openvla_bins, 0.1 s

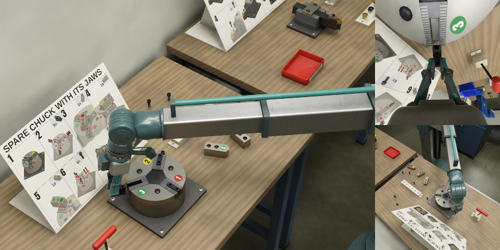R -206 173 1619, -19 74 65, 38 66 -64, 12. Base. Camera 1390, -1 -70 -72

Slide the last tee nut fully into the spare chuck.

128 129 128 128 128 129 0 128 128 128
